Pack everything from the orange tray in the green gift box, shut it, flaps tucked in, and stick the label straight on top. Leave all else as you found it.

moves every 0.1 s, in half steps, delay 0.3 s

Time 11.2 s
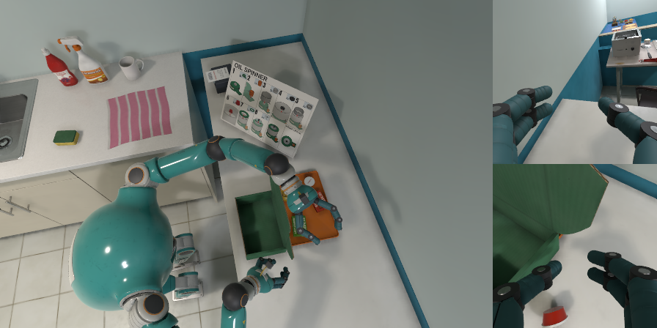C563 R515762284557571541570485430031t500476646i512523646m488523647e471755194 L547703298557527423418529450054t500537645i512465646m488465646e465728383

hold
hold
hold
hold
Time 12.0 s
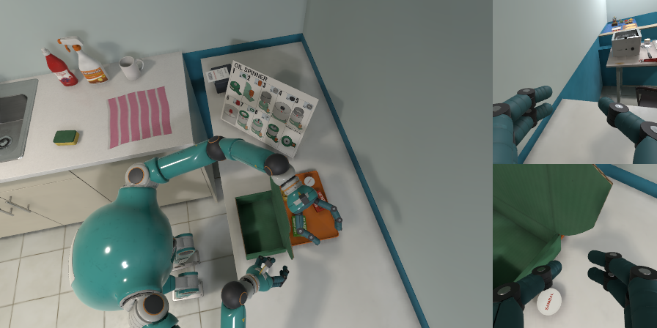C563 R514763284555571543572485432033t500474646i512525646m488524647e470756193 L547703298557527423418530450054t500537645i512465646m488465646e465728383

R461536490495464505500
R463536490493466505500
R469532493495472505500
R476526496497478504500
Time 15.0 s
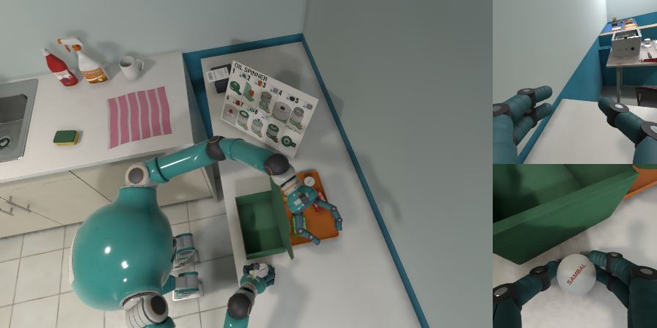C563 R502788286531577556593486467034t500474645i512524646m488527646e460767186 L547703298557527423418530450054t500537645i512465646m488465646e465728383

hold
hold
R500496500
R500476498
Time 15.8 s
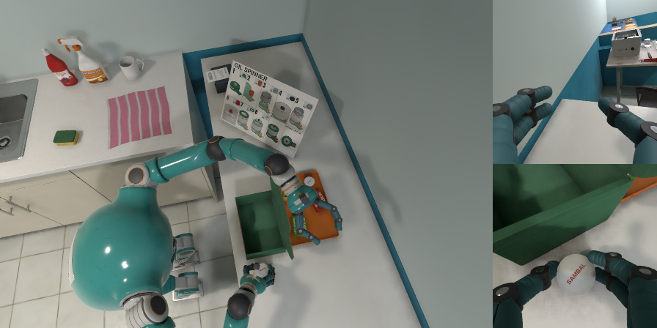C563 R502782285532577556593486466034t500474645i512523646m488526646e461764186 L547703298557527423418530450054t500537645i512465646m488465646e465728383

R507426558502520500500e580480580
R506450586502522500500
R506472600500524500500
R505486606500522500500
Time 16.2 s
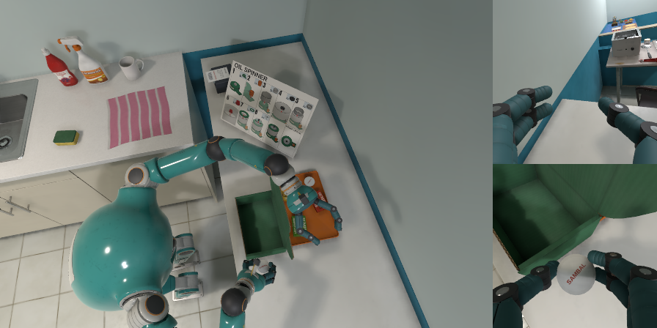C563 R504763292540576551587487452033t500474645i512523646m488526646e472757196 L547703298557527423418530450054t500537645i512465646m488465646e465728383

R505496608500522500500
R505506608502524500500
R505512608502522500500
R503516606500520500500
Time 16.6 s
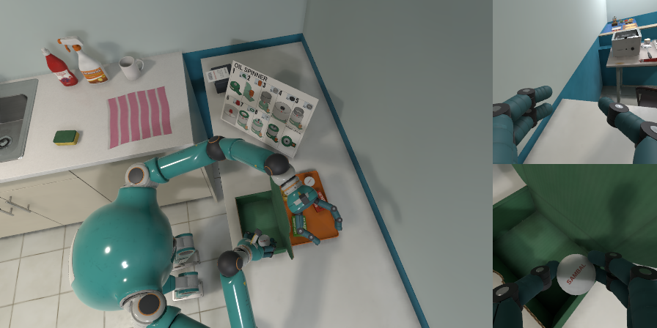C563 R505761316548577542577486438033t500474645i512523646m488526646e488753223 L547703298557527423418530450054t500537645i512465646m488465646e465728383

R504520602500520498500
R503518582502514498500
R500516559502508500500
R501508529500504500500
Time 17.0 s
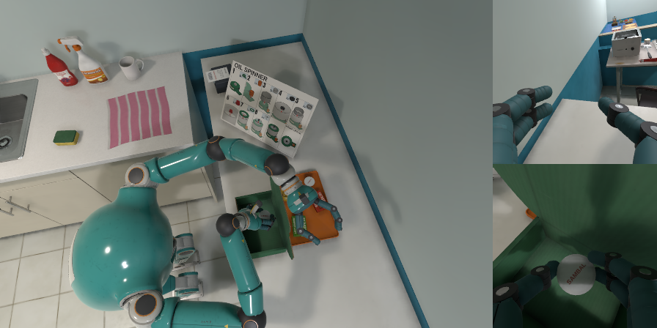C563 R506764336554577535567486427033t500474645i512523646m488526646e493751250 L547703298557527423418530450054t500537645i512465646m488465646e465728383

R501502508
R500500500
hold
R500504498
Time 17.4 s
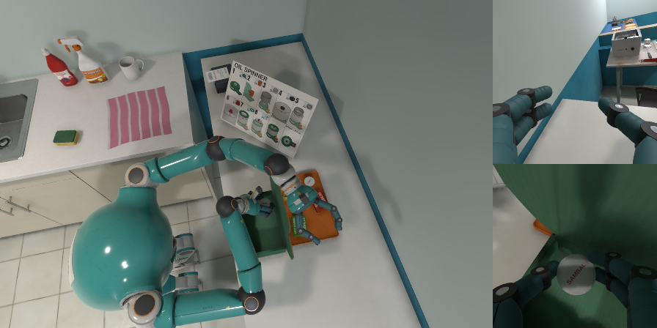C563 R506766344555577533564486425033t500474645i512523646m488526646e492752258 L547703298557527423418530450054t500537645i512465646m488465646e465728383

R500518500e501506492
R500536500e499516492
R500548500e500528490
R500556500e500534486
R500558498
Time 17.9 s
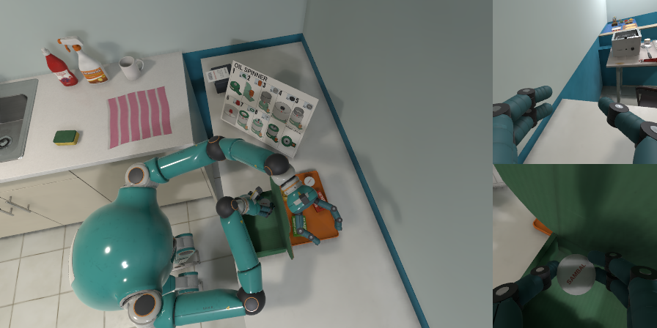C563 R506769344555577533564486425033t500474645i512523646m488526646e492753257 L547703298557527423418530450054t500537645i512465646m488465646e465728383

R500552500
R498540502
R500528502
R500516500
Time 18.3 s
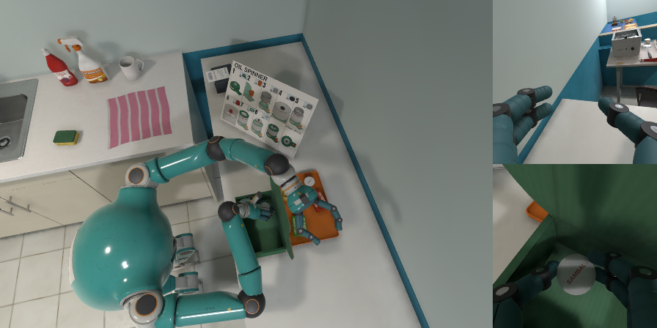C563 R506781344555577533564486425033t500474645i512523646m488526646e492761255 L547703298557527423418530450054t500537645i512465646m488465646e465728383

Rt500505499i500498500m500494499
hold
hold
Rt500502500i500499500m500497500 L500500500502492502500
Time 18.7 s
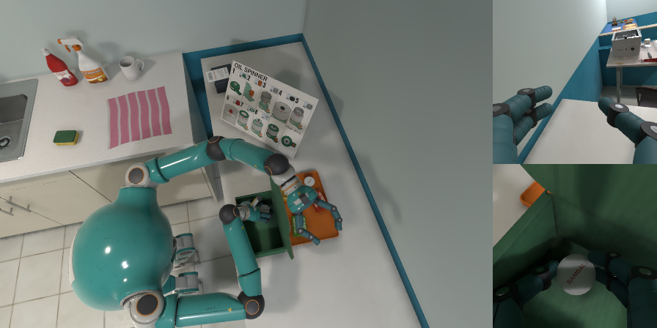C563 R506786344555577533565486425033t500474645i512523646m488526646e491763255 L547703298557527423418530450054t500537645i512465646m488465646e465728383

R500498500500500502500t500499500i500501500m500499500 L500500502504480503500
Rt500498500i500502500m500501500 L501498508508472503500
R500498500498500502500t500497500i500504500m500503500 L505498517509468506500
R500498500498500502500t500496500i500505500m500504500 L511500530507466505500
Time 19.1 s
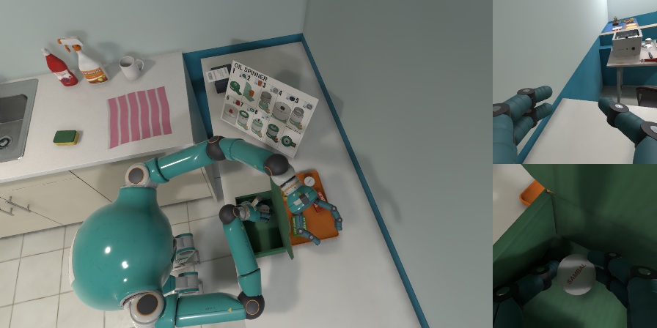C563 R506786344555577533565486425033t500474645i512523646m488527647e491763255 L547703298560529425420529447054t500537645i512465646m488465646e464726384

R498494500t500494500i500507500m500506500 L515502545506464503500
R489480492500500498500 L522506564506464503500
R477462482503500496500t500497500m500503500 L525512579506466503500
R468440472i500502501m500500499e504466488 L526520589504472501500
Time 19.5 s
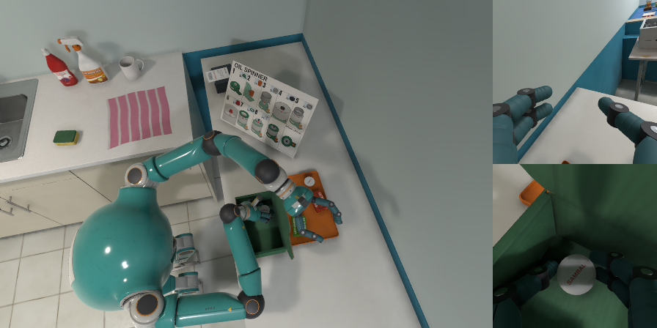C563 R506786344554578532565486425041t500471646i512527646m488530647e492763255 L549703304575534444435530431054t500537645i512465646m488465646e461719386

R465422468504498501500m500499500e505454485 L525528593502478498500
R467414464508494499500i500501500e504458474 L523534597500482498500
R472414463514492500500e502466466 L519542594500488500500
R478412462518490501500 L514548589500492500500
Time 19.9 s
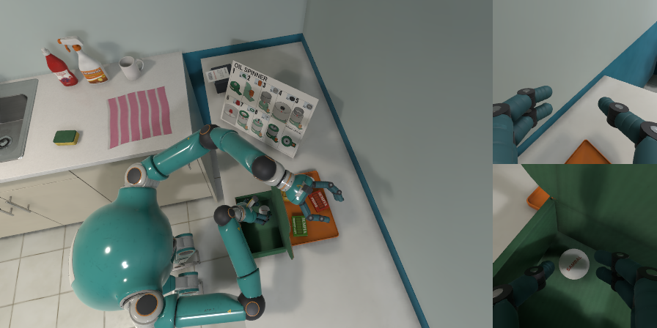C563 R500775339555576534565487425048t500467646i512531647m488533647e492756253 L555706322586536464452532418054t500537645i512465646m488465646e458719393

R480410460518488501500 L510556589
R484412459518488501500 L504564584500498500500
R488408460520488501500 L501568581
R492408460522488502500 L496574574498502502500
